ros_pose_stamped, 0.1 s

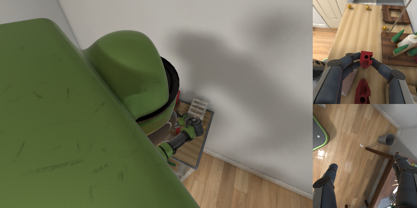R 339 -317 110, 40 -15 -90, 85 -31 43, 126, tips 0 -75 146, 12 74 147, -12 74 147. L 330 460 136, -47 49 -73, 74 67 -3, 15, tips 0 18 145, 12 -15 147, -12 -15 146. Base. Head 68 55. Camera 59 67 998, 22 54 -81, 93 -38 0
right_pose: {position: {x: 0.3395, y: -0.3168, z: 0.1104}, orientation: {x: 0.800, y: 0.559, z: 0.125, w: 0.179}}
right_gripper: {position: 0.1261}
right_thumb: {thumb_x: 0.0000, thumb_y: -0.0749, thumb_z: 0.1456}
right_index: {index_x: 0.0115, index_y: 0.0737, index_z: 0.1467}
right_middle: {middle_x: -0.0115, middle_y: 0.0737, middle_z: 0.1467}
left_pose: {position: {x: 0.3303, y: 0.4604, z: 0.1363}, orientation: {x: -0.383, y: -0.849, z: -0.134, w: 0.339}}
left_gripper: {position: 0.0155}
left_thumb: {thumb_x: 0.0000, thumb_y: 0.0176, thumb_z: 0.1448}
left_index: {index_x: 0.0115, index_y: -0.0146, index_z: 0.1465}
left_middle: {middle_x: -0.0115, middle_y: -0.0153, middle_z: 0.1462}
base: {forward: 0.0000, left: 0.0000, turn_left: 0.000}
head: {pan: 1.181, tilt: 0.952}

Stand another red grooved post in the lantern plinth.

right_pose: {position: {x: 0.3393, y: -0.3170, z: 0.1104}, orientation: {x: 0.800, y: 0.559, z: 0.126, w: 0.179}}
right_index: {index_x: 0.0115, index_y: 0.0736, index_z: 0.1468}
right_middle: {middle_x: -0.0115, middle_y: 0.0736, middle_z: 0.1468}
left_pose: {position: {x: 0.3304, y: 0.4610, z: 0.1557}, orientation: {x: -0.383, y: -0.849, z: -0.134, w: 0.338}}
left_gripper: {position: 0.0005}
left_thumb: {thumb_x: 0.0000, thumb_y: 0.0066, thumb_z: 0.1408}
left_index: {index_x: 0.0115, index_y: -0.0046, index_z: 0.1435}
left_middle: {middle_x: -0.0115, middle_y: -0.0055, middle_z: 0.1424}
